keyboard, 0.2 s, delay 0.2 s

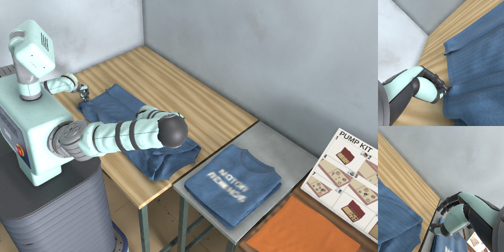R -13 971 999, 19 97 18, 69 -26 67, 32, tips 13 17 104, 18 61 105, 3 62 105. L -481 1149 1364, 0 100 0, -22 0 -97, 0, tips 12 -41 100, 18 -44 104, 3 -44 103. Base. Camera 1174, 3 69 72, 100 -5 0

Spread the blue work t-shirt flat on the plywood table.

L> d5 r2 w4 e2 thumb 0 -3 0 index 0 3 0 middle 0 3 0
